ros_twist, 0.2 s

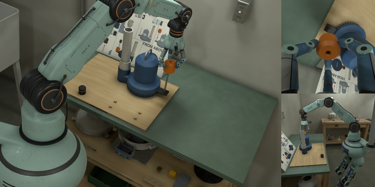R 488 -360 211, 0 -1 -100, 24 97 -1, 48, tips 0 -31 146, 28 16 147, -28 16 146. Base. Camera -870 -449 1157, 75 11 -65, 24 -96 11

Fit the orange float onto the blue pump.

twist: {linear: {x: -0.001, y: -0.005, z: -0.098}, angular: {x: 0.25, y: -0.04, z: 0.00}}
gripper: {position: 0.033}
thumb: {thumb_x: 0.000, thumb_y: 0.000, thumb_z: 0.000}
index: {index_x: 0.000, index_y: 0.000, index_z: 0.000}
middle: {middle_x: 0.000, middle_y: 0.000, middle_z: 0.000}
cmd_vel: {linear: {x: 0.000, y: 0.000}, angular: {z: 0.00}}
